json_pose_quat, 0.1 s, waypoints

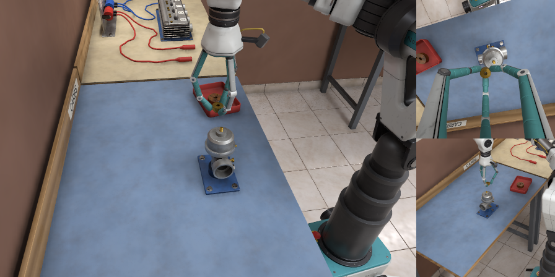R 499 -112 203, 0 0 -100, 76 65 0, 21, tips 0 -18 199, 15 9 200, -14 8 200. Camera 711 479 647, -23 -72 -66, -96 28 4
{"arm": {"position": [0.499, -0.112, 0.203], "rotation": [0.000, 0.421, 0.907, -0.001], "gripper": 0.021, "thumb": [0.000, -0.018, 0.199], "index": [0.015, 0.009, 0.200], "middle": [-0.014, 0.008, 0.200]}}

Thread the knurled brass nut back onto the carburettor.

{"arm": {"position": [0.495, -0.085, 0.181], "rotation": [0.000, 0.393, 0.919, 0.000], "gripper": 0.006, "thumb": [0.000, -0.011, 0.197], "index": [0.005, 0.003, 0.196], "middle": [-0.005, 0.003, 0.197]}}
